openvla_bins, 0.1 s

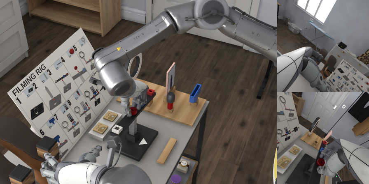R -19 56 1336, 0 76 65, 52 -55 65, 29, tips 15 28 134, 25 73 135, 6 74 135, -11 46 61. L -157 147 967, -15 -26 96, 97 -24 9, 104, tips 9 10 133, 25 -112 135, 6 -113 135, -11 -113 131. Base. Camera 1072, 0 -76 -65

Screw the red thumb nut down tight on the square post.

128 128 128 129 97 102 103 128 130 129 128 128 128 128 128 128 128 129 129 128 128 128 128 128 128 255 128 128 128 128 128 128 128 128 128 128 128 128 128 128 128
